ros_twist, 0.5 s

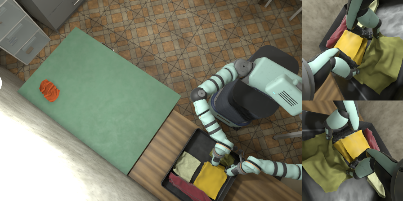R 667 -56 12, -15 -5 -99, 93 32 -16, 0, tips 12 28 103, 17 36 103, 4 36 104. L 666 45 11, -15 4 -99, -94 29 16, 0, tips 13 -27 103, 18 -37 104, 4 -35 103. Base. Camera 833 -372 1245, -20 -15 -97, -57 82 -1

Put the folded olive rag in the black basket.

right_twist: {linear: {x: 0.017, y: -0.001, z: -0.009}, angular: {x: 0.00, y: 0.00, z: 0.00}}
right_gripper: {position: 0.000}
right_thumb: {thumb_x: 0.000, thumb_y: 0.000, thumb_z: 0.000}
right_index: {index_x: 0.000, index_y: 0.000, index_z: 0.000}
right_middle: {middle_x: 0.000, middle_y: 0.000, middle_z: 0.000}
left_twist: {linear: {x: 0.018, y: 0.000, z: -0.008}, angular: {x: 0.00, y: 0.00, z: 0.00}}
left_gripper: {position: 0.000}
left_thumb: {thumb_x: 0.000, thumb_y: 0.000, thumb_z: 0.000}
left_index: {index_x: 0.000, index_y: 0.000, index_z: 0.000}
left_middle: {middle_x: 0.000, middle_y: 0.000, middle_z: 0.000}
cmd_vel: {linear: {x: 0.000, y: 0.000}, angular: {z: 0.000}}
